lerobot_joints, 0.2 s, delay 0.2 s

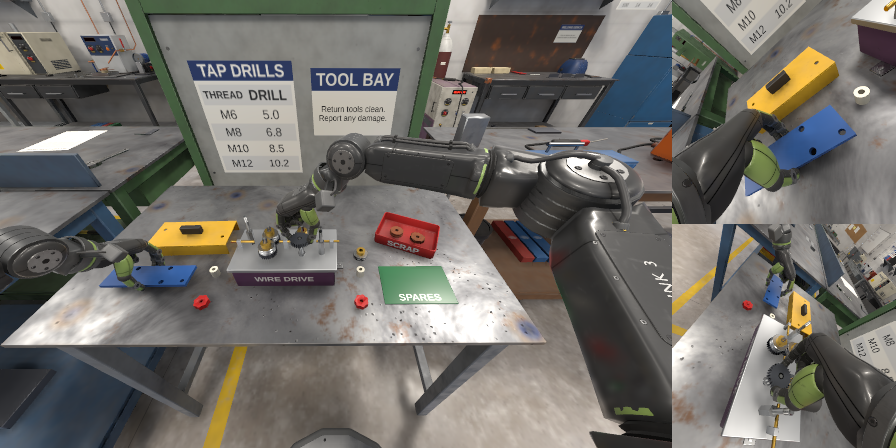R joints 103 16 -96 85 110 -52 -12, 479 85 966, 1 1 -100, 21 98 1, 20, tips 15 23 124, 14 70 125, 7 45 62, -10 42 56, -22 42 51. L joints 86 91 -92 108 74 -49 25, 449 456 870, 1 -1 -100, -100 -2 -1, 52, tips 15 -13 124, 23 -80 126, 6 -80 126, -10 -43 56, -22 -41 51. Torso joints 340. Base. Head 0 40. Camera 107 3 1318, 76 0 -64, 0 -100 0
{"right_j1.pos": 102.8, "right_j2.pos": 16.2, "right_j3.pos": -96.1, "right_j4.pos": 85.4, "right_j5.pos": 109.6, "right_j6.pos": -51.7, "right_j7.pos": -12.4, "right_grip.pos": 21, "right_thumb_x.pos": 14.6, "right_thumb_y.pos": 22.7, "right_thumb_z.pos": 124.2, "right_index_x.pos": 14.3, "right_index_y.pos": 70.4, "right_index_z.pos": 125.0, "right_middle_x.pos": 6.6, "right_middle_y.pos": 44.6, "right_middle_z.pos": 62.5, "right_ring_x.pos": -10.0, "right_ring_y.pos": 42.5, "right_ring_z.pos": 56.0, "right_little_x.pos": -21.7, "right_little_y.pos": 42.4, "right_little_z.pos": 51.2, "left_j1.pos": 86.4, "left_j2.pos": 90.6, "left_j3.pos": -92.3, "left_j4.pos": 108.0, "left_j5.pos": 73.7, "left_j6.pos": -49.1, "left_j7.pos": 24.5, "left_grip.pos": 54, "left_thumb_x.pos": 14.6, "left_thumb_y.pos": -13.3, "left_thumb_z.pos": 124.0, "left_index_x.pos": 23.2, "left_index_y.pos": -80.3, "left_index_z.pos": 125.7, "left_middle_x.pos": 6.4, "left_middle_y.pos": -80.3, "left_middle_z.pos": 126.0, "left_ring_x.pos": -10.4, "left_ring_y.pos": -42.9, "left_ring_z.pos": 55.6, "left_little_x.pos": -22.0, "left_little_y.pos": -41.3, "left_little_z.pos": 50.8, "t1.pos": 339.9, "forward.pos": 0.0, "left.pos": 0.0, "turn_left.pos": 0.0, "pan.pos": 0.0, "tilt.pos": 40.0}

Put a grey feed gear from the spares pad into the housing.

{"right_j1.pos": 102.5, "right_j2.pos": 16.4, "right_j3.pos": -96.2, "right_j4.pos": 85.6, "right_j5.pos": 109.4, "right_j6.pos": -51.4, "right_j7.pos": -12.4, "right_grip.pos": 5, "right_thumb_x.pos": 16.9, "right_thumb_y.pos": 48.4, "right_thumb_z.pos": 117.1, "right_index_x.pos": 18.6, "right_index_y.pos": 44.7, "right_index_z.pos": 117.1, "right_middle_x.pos": 6.6, "right_middle_y.pos": 44.7, "right_middle_z.pos": 62.4, "right_ring_x.pos": -10.5, "right_ring_y.pos": 42.0, "right_ring_z.pos": 56.4, "right_little_x.pos": -21.2, "right_little_y.pos": 41.5, "right_little_z.pos": 52.0, "left_j1.pos": 86.4, "left_j2.pos": 90.6, "left_j3.pos": -92.3, "left_j4.pos": 108.0, "left_j5.pos": 73.7, "left_j6.pos": -49.2, "left_j7.pos": 24.5, "left_grip.pos": 39, "left_thumb_x.pos": 17.0, "left_thumb_y.pos": -43.3, "left_thumb_z.pos": 117.0, "left_index_x.pos": 22.0, "left_index_y.pos": -66.0, "left_index_z.pos": 123.5, "left_middle_x.pos": 5.9, "left_middle_y.pos": -64.6, "left_middle_z.pos": 122.1, "left_ring_x.pos": -10.5, "left_ring_y.pos": -43.2, "left_ring_z.pos": 55.2, "left_little_x.pos": -21.6, "left_little_y.pos": -41.3, "left_little_z.pos": 50.9, "t1.pos": 340.0, "forward.pos": 0.1, "left.pos": 0.0, "turn_left.pos": 0.0, "pan.pos": 0.0, "tilt.pos": 40.0}
